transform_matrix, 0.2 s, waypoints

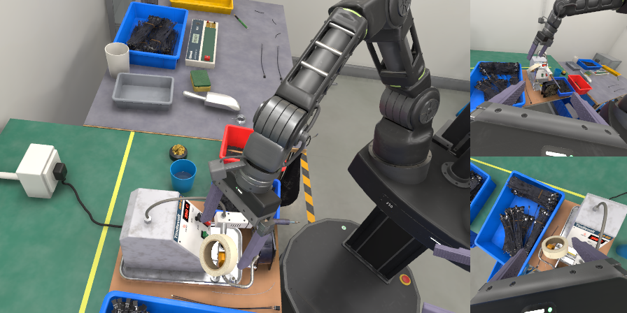R 622 -255 1011, 32 5 -95, -13 -99 -9, 110. L 430 56 1083, 24 -89 -39, -96 -27 2, 110. Camera 897 -75 1618, -53 -39 -75, -71 69 15
right matrix: 0.938 -0.130 0.322 0.622 -0.153 -0.987 0.046 -0.255 0.312 -0.093 -0.946 1.011; gripper: 0.110
left matrix: 0.125 -0.962 0.244 0.430 -0.367 -0.273 -0.889 0.056 0.922 0.022 -0.388 1.083; gripper: 0.110

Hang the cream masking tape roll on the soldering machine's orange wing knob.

right matrix: 0.879 -0.116 0.462 0.622 -0.147 -0.989 0.030 -0.244 0.453 -0.094 -0.886 1.049
left matrix: 0.124 -0.961 0.245 0.430 -0.368 -0.274 -0.889 0.055 0.922 0.020 -0.388 1.083
